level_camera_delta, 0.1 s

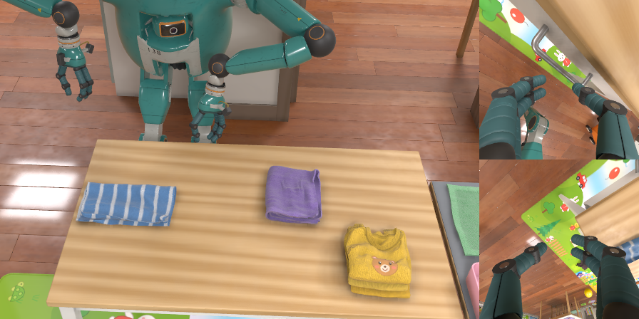R -459 1074 1431, -1 98 -20, 85 -10 -52, 37, tips 0 -28 146, 12 27 147, -12 26 147. L -85 1240 1434, -20 93 -31, -77 -35 -54, 40, tips 0 29 146, 12 -28 147, -12 -28 146. Base. Camera 1993, 1 68 73, 100 -2 0

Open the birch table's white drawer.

R500500500500500500501t500500500i500500500m500501500 L501506500496491508500t500500500i500500500m500500500 B500500500
